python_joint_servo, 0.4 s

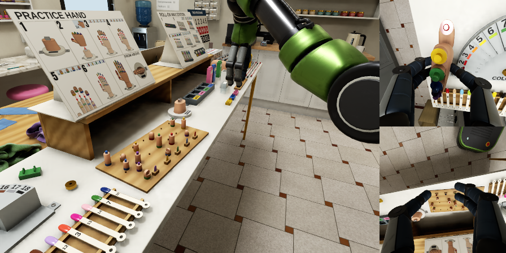R joints 13 7 117 -34 -99 -134, 482 -372 273, -1 0 -100, -31 95 0, 45, tips 0 -31 146, 12 31 147, -12 31 147. L joints 32 28 61 30 -97 75, 560 481 115, -4 15 -99, 26 -95 -16, 24, tips 0 20 144, 12 -22 146, -12 -21 146. Torso joints 814. Base. Camera 138 141 433, 64 -62 -46, -68 -73 4
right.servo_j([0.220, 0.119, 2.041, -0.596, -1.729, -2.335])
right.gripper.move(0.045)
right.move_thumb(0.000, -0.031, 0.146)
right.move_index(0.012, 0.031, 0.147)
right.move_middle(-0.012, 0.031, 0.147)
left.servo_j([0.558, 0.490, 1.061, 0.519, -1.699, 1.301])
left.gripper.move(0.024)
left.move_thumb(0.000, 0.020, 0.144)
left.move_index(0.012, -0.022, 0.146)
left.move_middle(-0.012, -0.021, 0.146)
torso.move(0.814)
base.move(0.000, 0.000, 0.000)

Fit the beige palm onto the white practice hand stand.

right.servo_j([0.221, 0.118, 2.043, -0.595, -1.729, -2.336])
right.move_index(0.012, 0.030, 0.147)
right.move_middle(-0.012, 0.030, 0.147)
left.servo_j([0.573, 0.336, 1.557, 0.558, -1.917, 1.417])
left.gripper.move(0.009)
left.move_thumb(0.000, -0.008, 0.131)
left.move_index(0.012, 0.003, 0.136)
left.move_middle(-0.012, 0.003, 0.136)
